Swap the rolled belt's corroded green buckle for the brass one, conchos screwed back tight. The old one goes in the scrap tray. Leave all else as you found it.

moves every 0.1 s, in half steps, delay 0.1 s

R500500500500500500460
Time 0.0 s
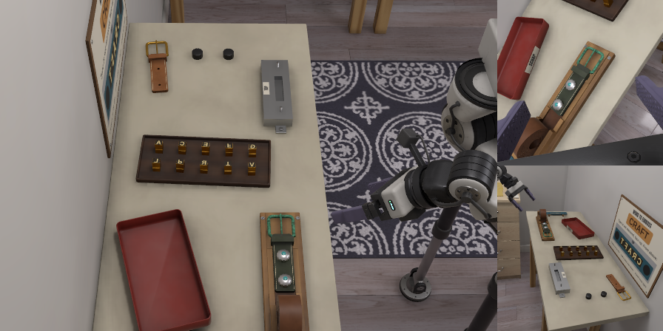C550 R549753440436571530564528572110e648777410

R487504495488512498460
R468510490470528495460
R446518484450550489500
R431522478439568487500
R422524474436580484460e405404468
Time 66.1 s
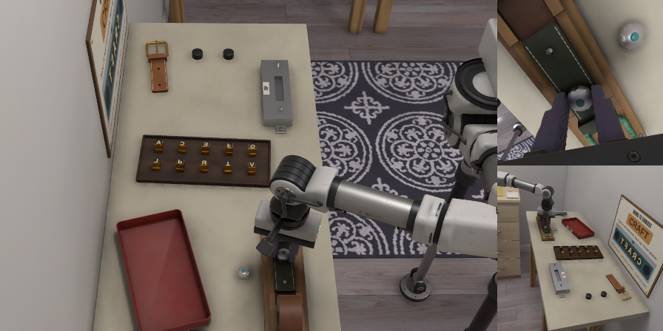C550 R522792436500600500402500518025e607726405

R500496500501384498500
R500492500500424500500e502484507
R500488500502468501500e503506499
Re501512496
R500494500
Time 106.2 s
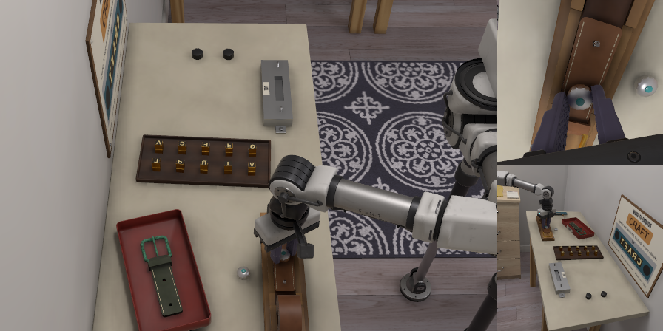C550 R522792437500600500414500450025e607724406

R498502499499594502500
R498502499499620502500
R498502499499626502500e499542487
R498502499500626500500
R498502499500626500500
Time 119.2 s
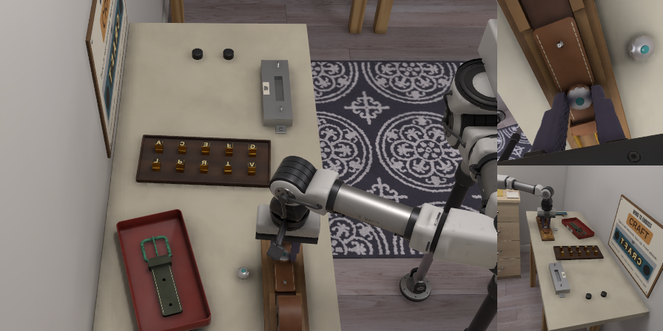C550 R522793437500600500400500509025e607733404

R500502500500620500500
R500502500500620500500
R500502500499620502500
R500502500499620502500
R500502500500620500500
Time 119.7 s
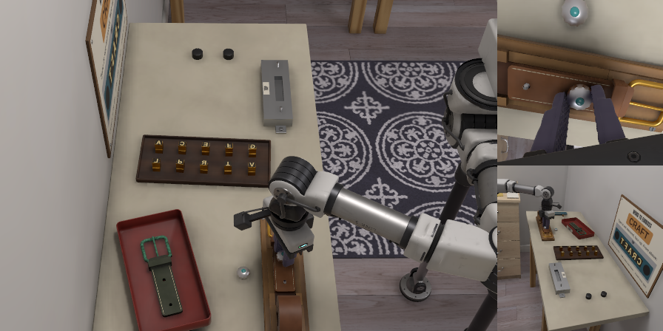C550 R522793437500600500467500594025e606740402

R500502500500618500500
R500502500500618500500
R499502502500620500500e493530497
R499502502500620500500
R499502502500620500500
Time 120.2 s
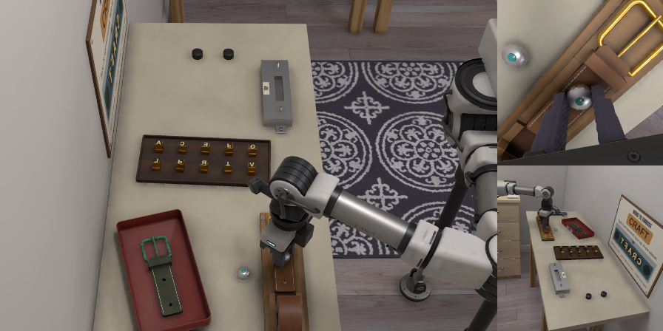C550 R522793436500600500565500576025e605745401

R500502500500620500500e501512498
R500502500499620502500e504486501
R502502501502616501500
R502502501500610500500
R500502500500602500500
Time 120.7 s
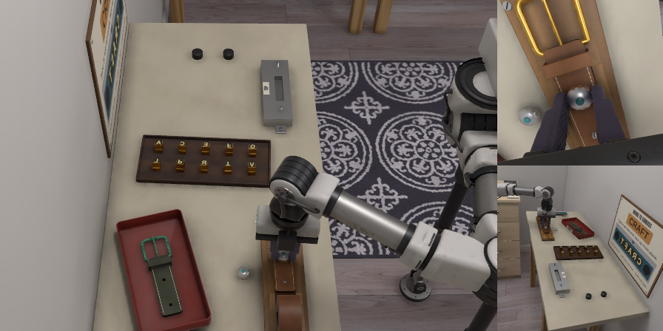C550 R522793437500600500599500483025e605746401

R500502500500594500500
R502502501500580500500
R502502501500564500500
R502502501500540500500
hold
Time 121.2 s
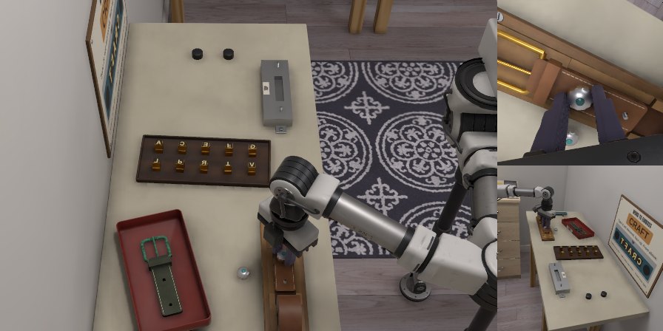C550 R522793437500600500561500420025e604749401

hold
hold
R501502498500500500510
R501502498500500500507
hold
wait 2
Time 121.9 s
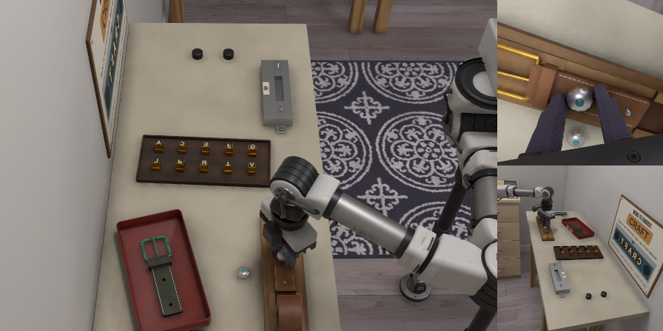C550 R522793437500600500555500416032e604750401

hold
R497494501500484500500e504472501
R497484501500454500500e507444505
R494476498500426500504e502444507
R489474496500410500500e495458507
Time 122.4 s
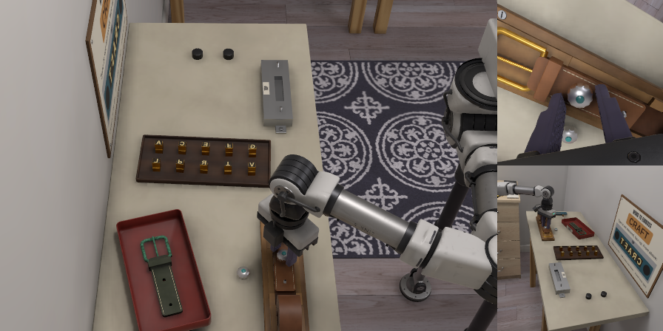C550 R522791437500600500570500429032e605745401

R481480495500402500500e486468508
R475488492500400500500e482470508
R471496491502398501500
R467500491502398501500
R469502490501398498500
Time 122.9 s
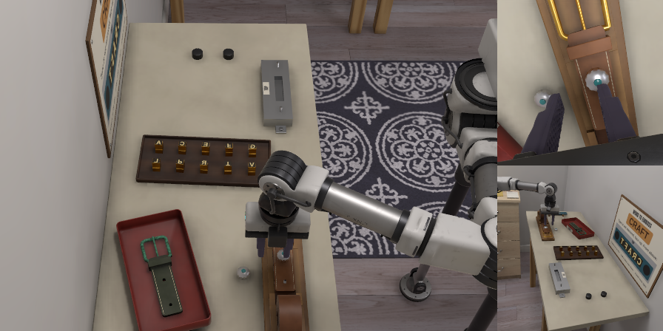C550 R517788435500600500600500498036e602736403

R469502490500400500500
R469502490500400500500
R469500490500400500500
R469502492500400500500
R469502490500400500500
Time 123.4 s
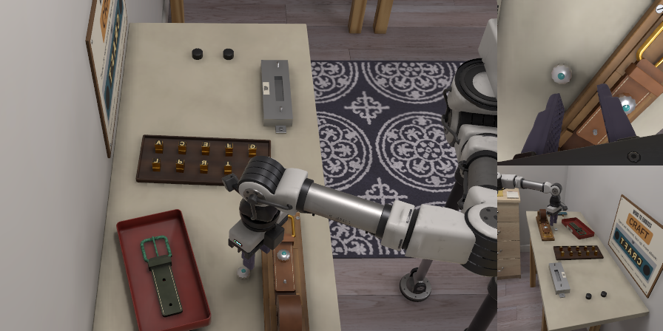C550 R509788433500600500565500576036e596731406

R473504492500410500500
R481506495500428500500
R488506498500454500500
R496504499500478500500
hold
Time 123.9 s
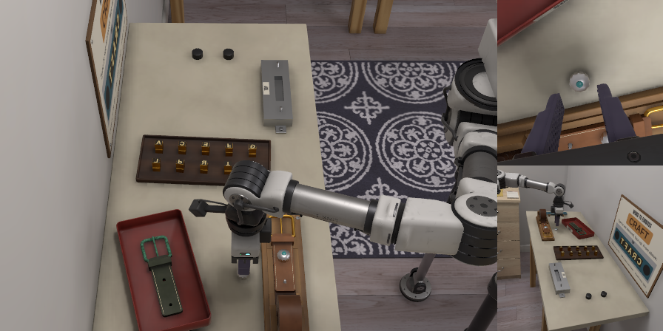C550 R503789431501600500500500600036e591727408

hold
hold
R500516500499500502500
R500532500
R500544500
R500542500
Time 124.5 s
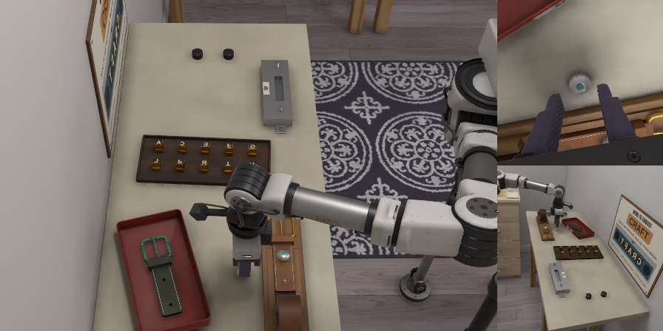C550 R504793431500600500499500600036e591728408

R500534500
R500522500
R500512500
hold
hold
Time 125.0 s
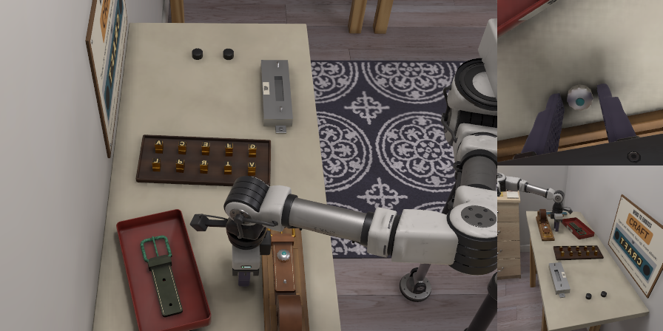C550 R504800431500600500499500600036e590731407

R500500500500500500496
hold
hold
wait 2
R500500500500500500496
hold
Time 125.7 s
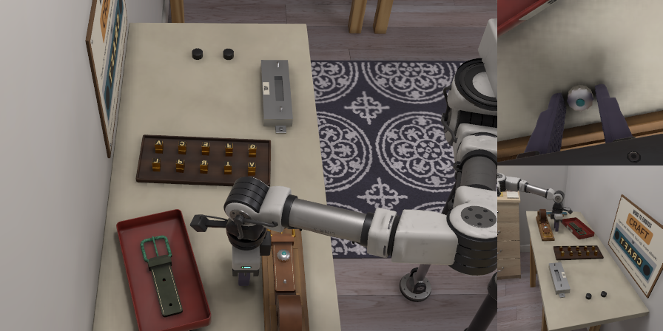C550 R504800431500600500499500600028e590732407

R500500500500500500496
hold
R500500500500500500496
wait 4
R500486500500468500505
R500474500500436500500
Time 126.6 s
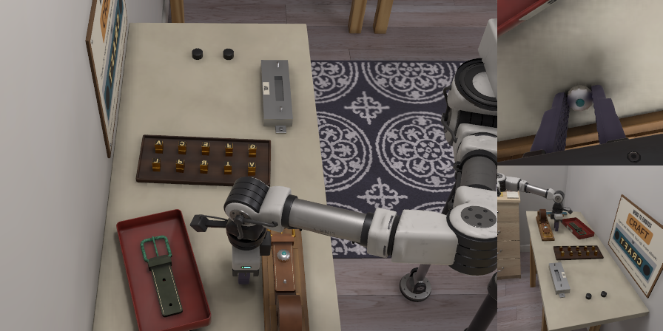C550 R504800431500600500497500600025e590732407

R504462500500412500500
R510462497501404498500e510486502
R515464495501398498500e518490498
R522470493501398498500e524500494
R529474492500398500500e530496494
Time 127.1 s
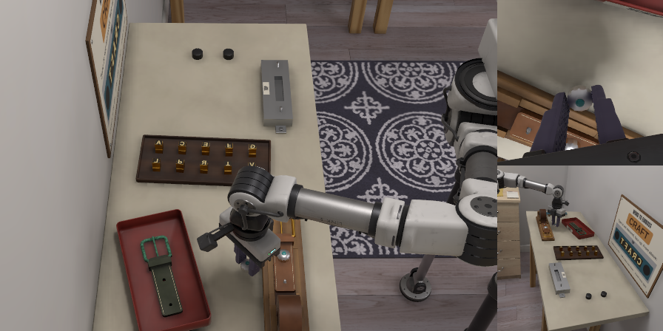C550 R506791430500600500426500568025e593727408

R534482490500398500500e537498493
R537490488501398498500e538506491
R539496487501396498500e539500494
R541500488501396498500e540494496
R538500489500400500500e539504494
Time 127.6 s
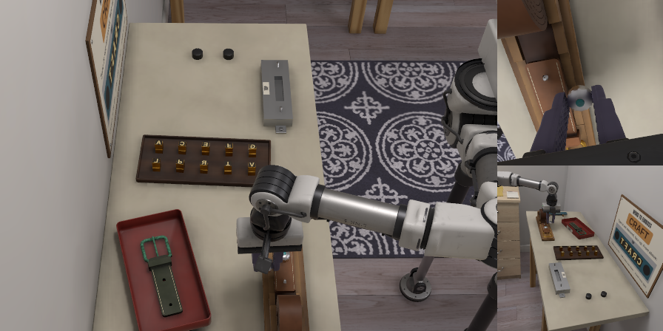C550 R515788427500600500401500484025e601727406

R531502491500418500500e533508493
R523502492500440500500
R512500496501466498500
R504500500
hold
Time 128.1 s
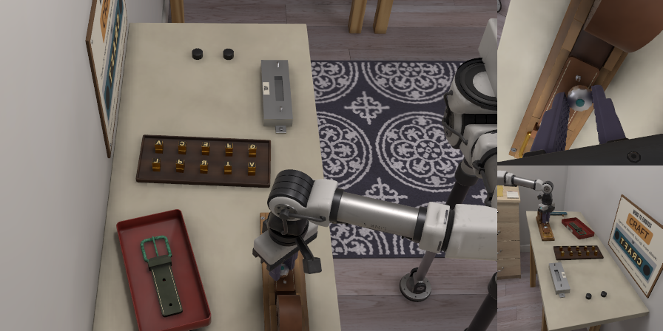C550 R521788426500600500423500436025e609726405

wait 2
R501502498
R504504495499500502500
R505506493
R505508491
R505508491
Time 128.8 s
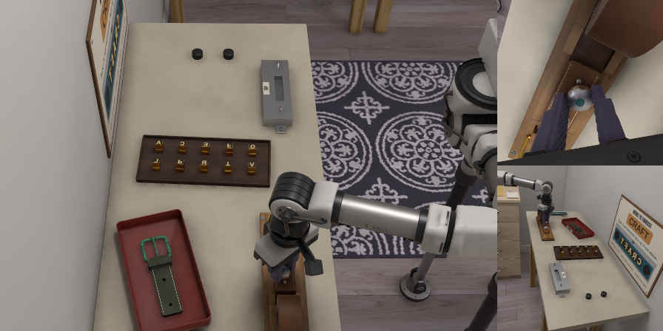C550 R521789425500600500424500435025e610726405

R505508491
R504508495500502500500
R503510497
R501512498
R500512500
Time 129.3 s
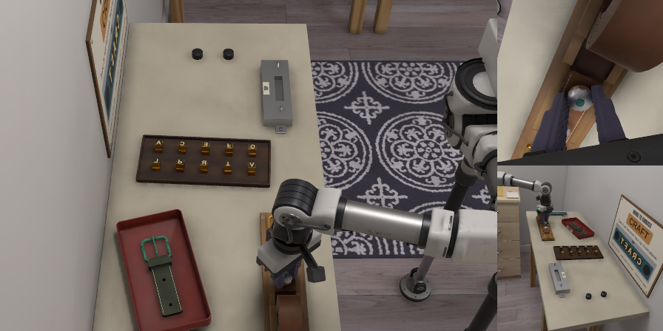C550 R522791423500600500423500436025e611727405

R500512500
R500498500
R500496500
hold
hold
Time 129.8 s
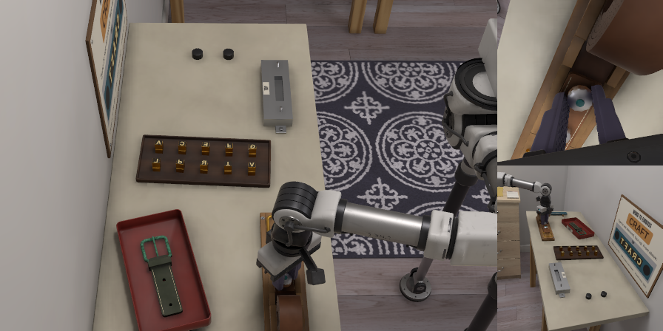C550 R522792423500600500423500436025e611728405

hold
hold
R500500500500510500500
R499500502500524500500
R499500502500562500500
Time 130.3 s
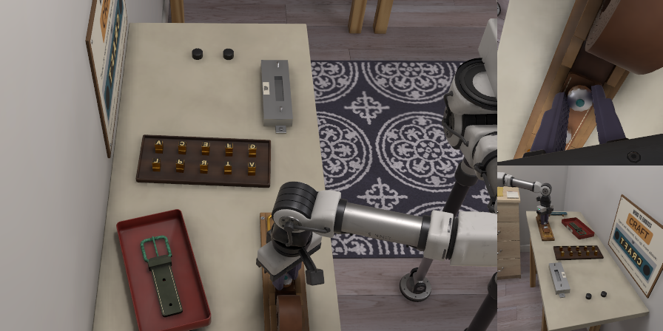C550 R523792423500600500420500439025e611728405

R500500500500598500500
R500500500499618502500
R500500500499622502500
R502500501500622500500
R502500501500622500500
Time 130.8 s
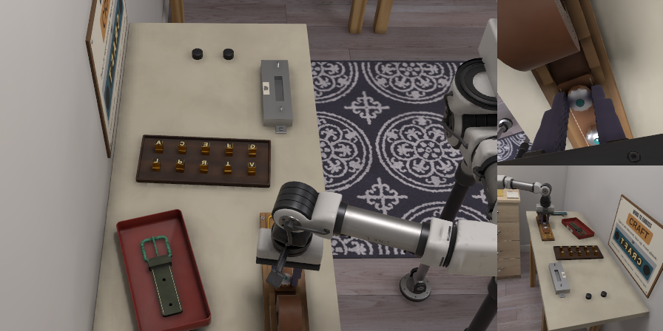C550 R522792423500600500403500523025e611733403

R500500500500622500500
R500500500499624502500e500532494
R500500500499624502500
R500500500500622500500
R500500500500622500500
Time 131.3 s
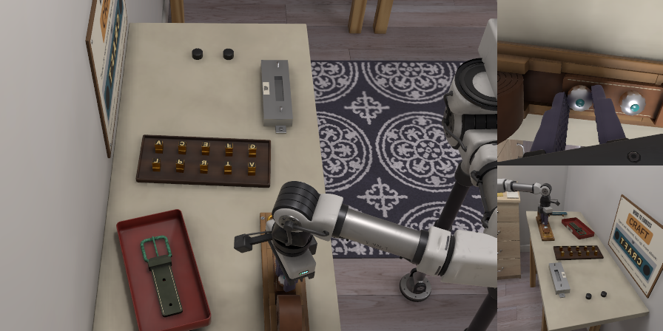C550 R523792423500600500474500596025e610740402

R500500500502624501500
R500500500500624500500
R500500500500622500500
R500500500500622500500
R500502500500622500500
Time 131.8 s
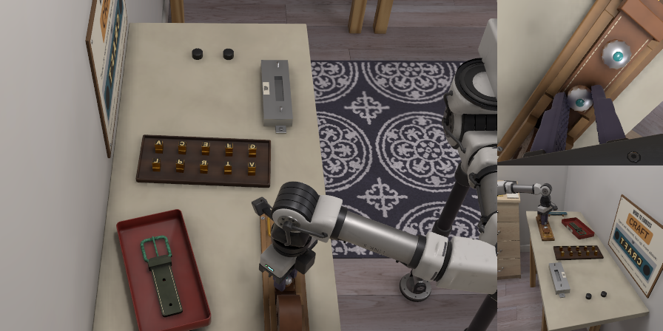C550 R522792423500600500572500570025e609745401

R500502500500624500500
R500502500499624502500
R500502500499624502500e506490500
R500502500500622500500
R502502501500622500500
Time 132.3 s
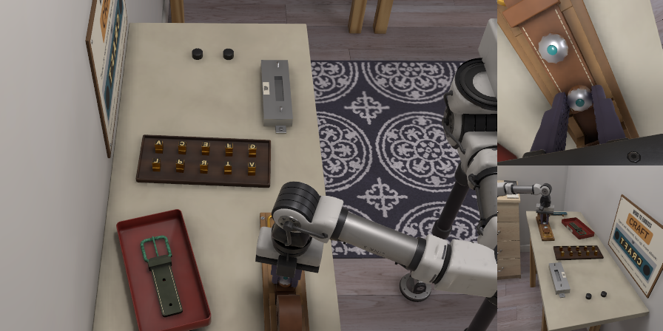C550 R522792423500600500598500480025e609747401

R502502501500622500500
R502502501500624500500
R502502501500616500510
R502502501500576500507
R502502501500532500500
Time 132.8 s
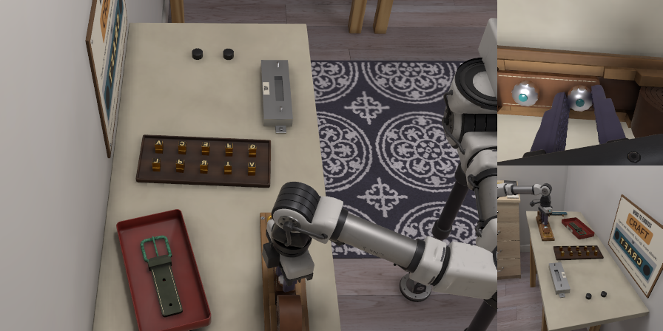C550 R522793423500600500523500403025e609749401

hold
hold
hold
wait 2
R498498499500452500500
R498498499500402500500
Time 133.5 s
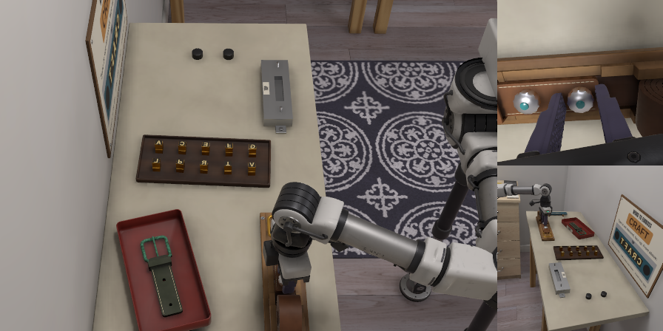C550 R523793423500600500517500402032e609750401

R500500500501376498500
R502500501501376498500
R500500500500376500500
R500500500500376500500
R501500498500374500500
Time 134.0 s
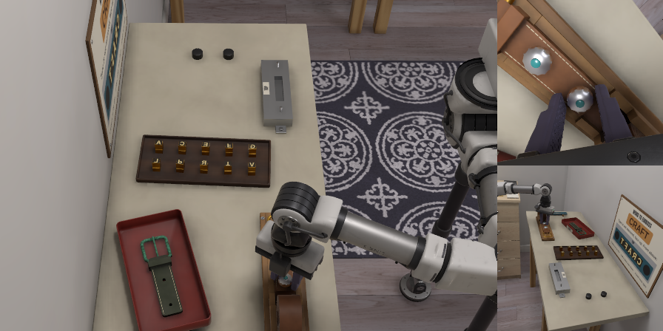C550 R522793423500600500591500458032e609745401

R501500498500374500500
R500498500500374500500
R500500500502376501500
R498498499502376501500
R500500500500376500500
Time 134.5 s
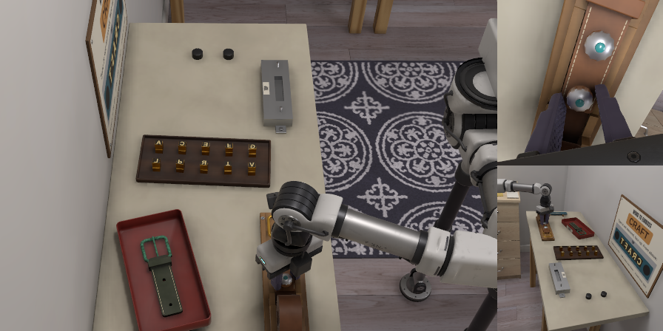C550 R523793423500600500579500562032e610740402

R500500500501374498500
R500500500500374500500
R498498499500376500500e505480504
R499498502500376500500
R500500500502376501500
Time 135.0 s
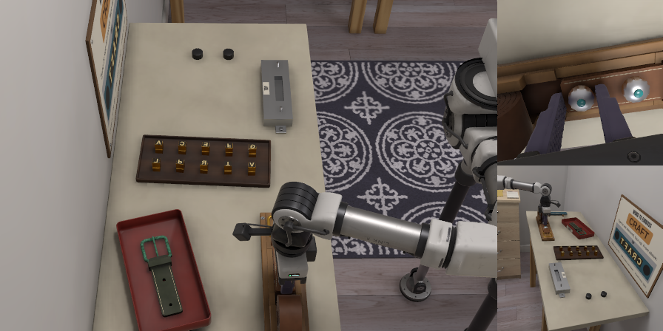C550 R523793423500600500482500598032e611734403

R500500500500374500500
R500500500501374498500
R500498500501376498500
R500500500500376500500e502498501
R500500500500376500500
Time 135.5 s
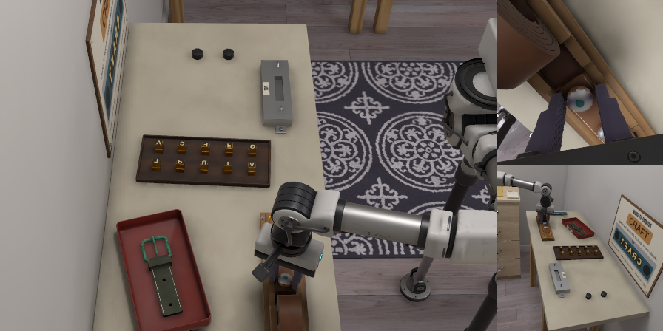C550 R523792423501600500404500529032e611726405

R498500499500374500500e501490503
R501498498500382500496
R500500500500424500500
hold
R497500501500494500496
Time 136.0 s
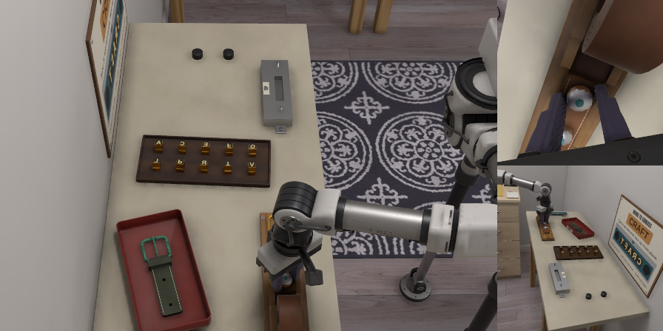C550 R523792423500600500422500437028e611723406

hold
R500498500500500500496
hold
R500498500500502500496
R500498500500508500500
R500498500500548500500
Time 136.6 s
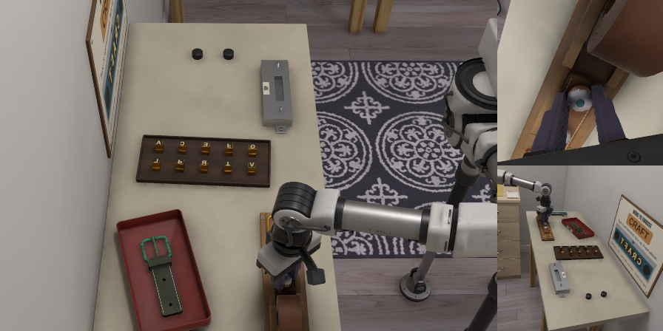C550 R523793423500600500423500436025e611723406

R500500500500594500500
R500500500500620500500
R500500500499624502505
R500500500499624502500
R502500501500624500500
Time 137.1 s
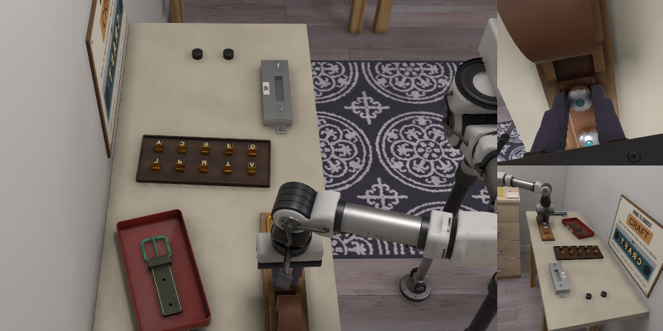C550 R522793423500600500400500494025e611728404

R500500500500624500500
R500500500500626500500e499536491
R500500500500626500500
R500500500500626500500
R500500500500624500500
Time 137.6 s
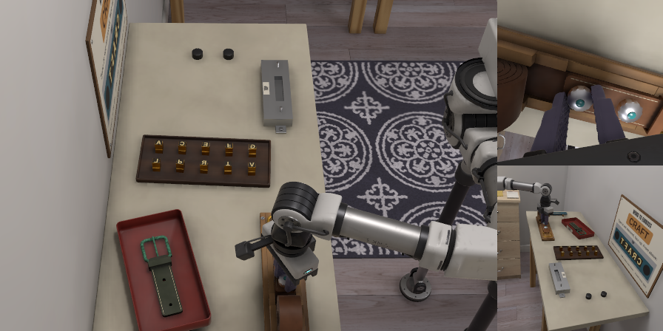C550 R522792423500600500459501591025e610737402

R502500501502624501500
R502500501502624501500
R502500501500626500500
R500502500500626500500
R500502500500626500500
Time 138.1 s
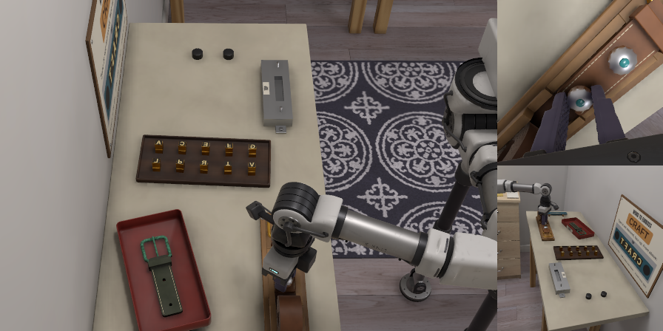C550 R522792423500600500561500579025e610742401

R500502500500624500500
R500502500499624502500
R500502500499626502500
R500502500500626500500
R500502500500624500500
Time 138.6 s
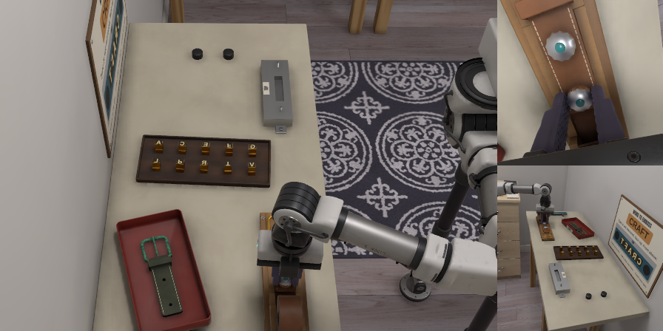C550 R523792423500600500598500482025e609747401

R500502500500624500500e502492501
R500502500500626500500
R500502500500618500510
R500502500500576500507
R500502500500532500500
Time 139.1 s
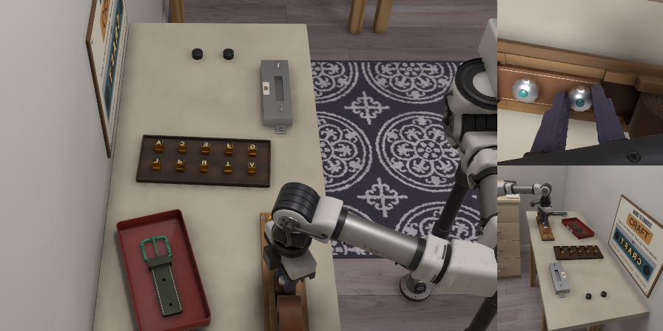C550 R523793423500600500531500405025e609747401

hold
hold
hold
hold
hold
R500500500500452500500
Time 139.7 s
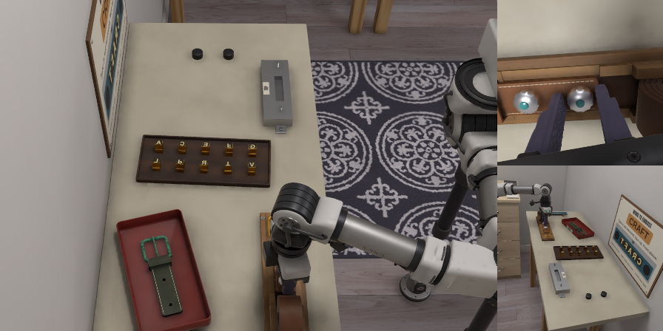C550 R523793423500600500517500402032e609748401

R500500500500402500500
R500498500500376500500
R500498500500376500500
R500500500500376500500
R500500500500374500500
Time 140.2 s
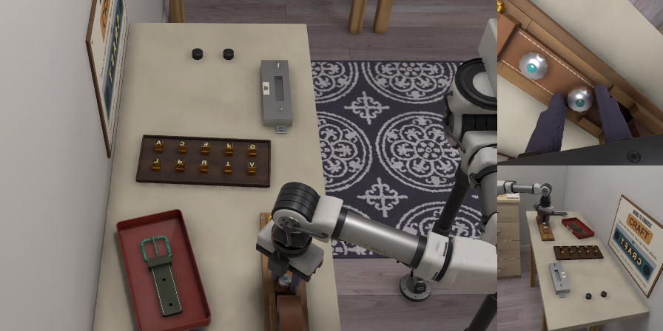C550 R523793423500600500586500449032e610745401

R500500500500374500500
R500500500500376500500
R498500499500376500500
R500500500502376501500
R500500500502374501500
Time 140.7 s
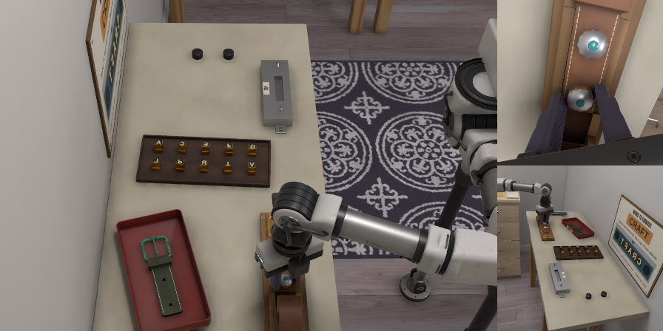C550 R522793423500600499585500552032e610739402

R500498500500374500500
R498498499500376500500
R499500502500376500500
R500500500500376500500
R500500500501374498500
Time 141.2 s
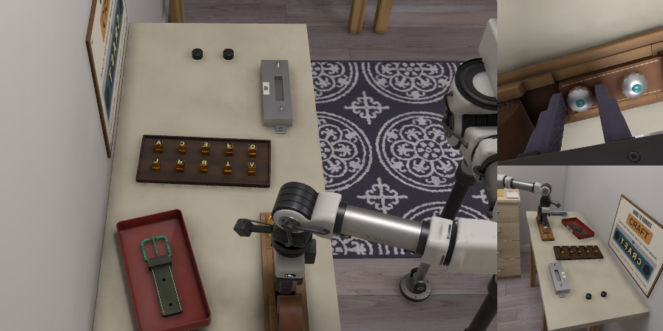C550 R523793423500600500493500600032e611732403

R500498500502374501500
R500500500500376500500e500484504
R500500500500376500500e500498500
R497500501500376500500
R500500500500374500500e503504499
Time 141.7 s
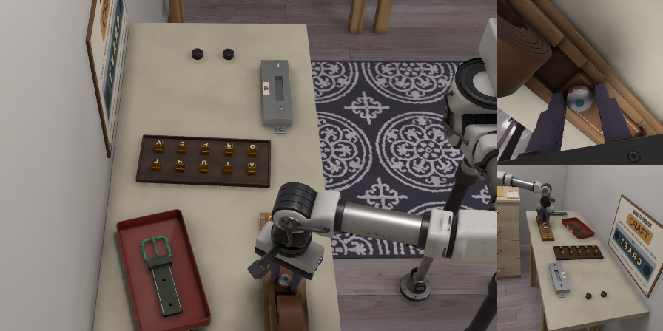C550 R522793423500600500408500540032e611727405

R502500501500374500500
R500502500503374499500e501492503
R500498500501384498496
R500500500500424500500
R500500500500468500500
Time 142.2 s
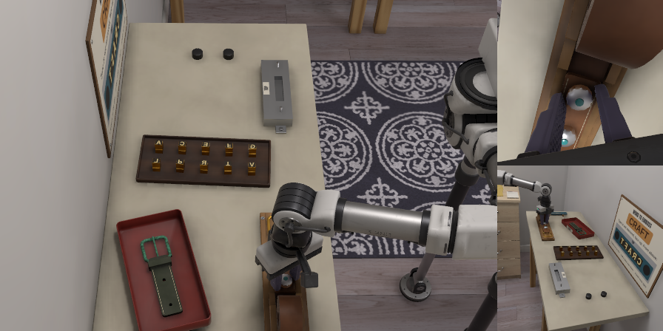C550 R523793423501600500420501440032e611724406

hold
R500500500500500500496
hold
R500500500500502500496
hold
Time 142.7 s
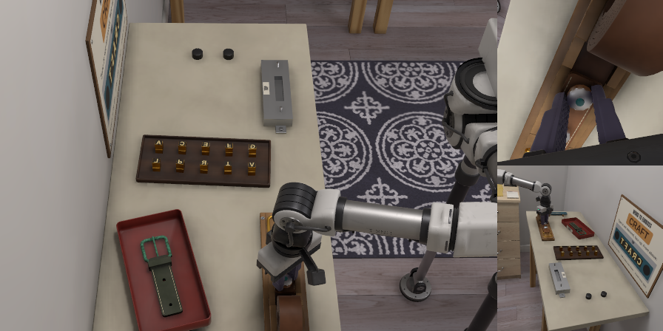C550 R523793423500600500424500435025e611722406

R500500500500508500500
R500500500500548500500
R500500500500592500500
R500500500500618500500
R500500500500624500500
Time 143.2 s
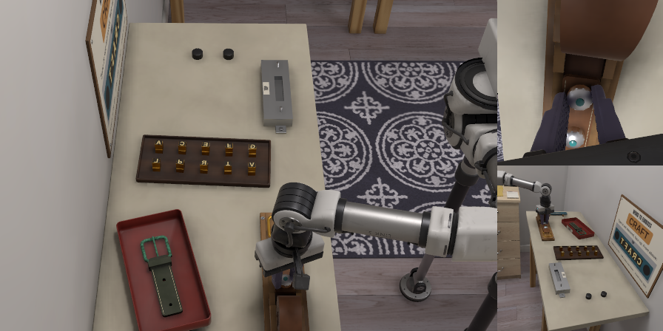C550 R523793423500600500404500472025e611725406

R500500500500626500500
R500500500499626502500
R500502500499626502500e499536491
R500502500500624500500
R500502500500624500500
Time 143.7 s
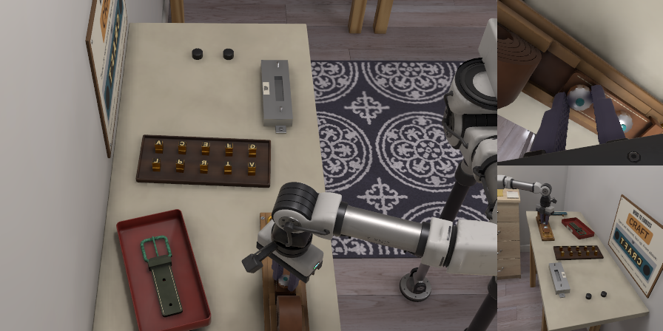C550 R523793423500600500432501573025e611733403

R500502500500624500500
R500502500500626500500
R499502502500626500500
R499502502500626500500
R499502502500624500500
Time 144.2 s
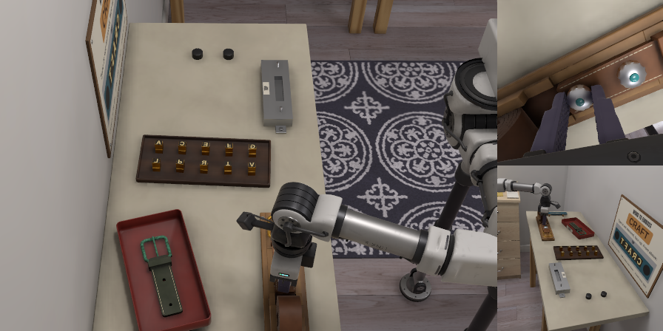C550 R523793423500600499533500594025e610739402

R500502500502624501500
R500502500502626501500
R502502501500626500500
R502502501499626502500
R500502500499624502500
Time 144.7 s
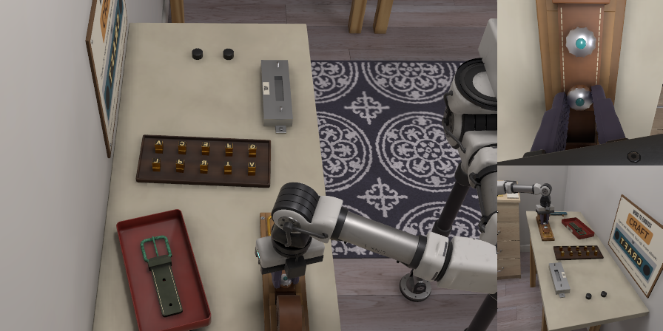C550 R522793423500600499599500514025e610745401

R500502500500624500500
R502502501500624500500
R502502501500626500500e500502500
R502502501500626500500e502490501
R502502501500618500510
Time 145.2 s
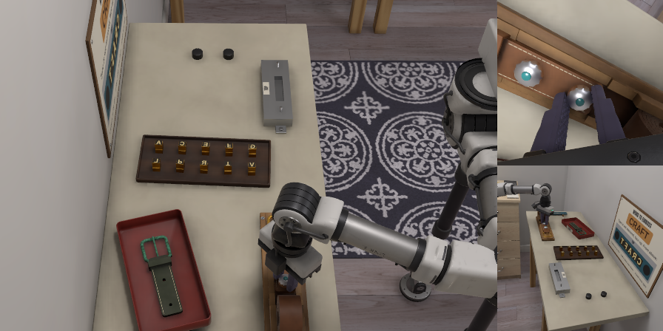C550 R522793423499600500558500419025e609748401

R502502501500576500507
R502502501500532500500
hold
hold
hold
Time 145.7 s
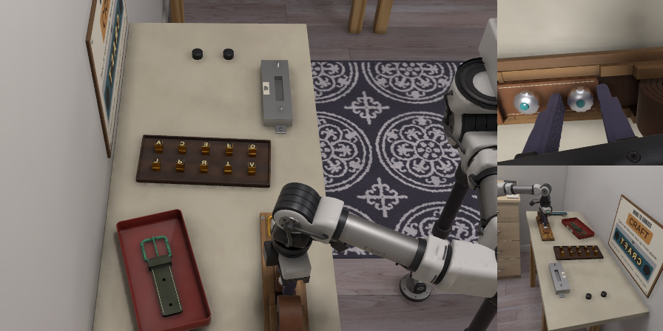C550 R523793423500600500517500401032e610747401

hold
hold
R500500500500452500500
R500500500501402498500
R500500500501376498500
R498500499500376500500
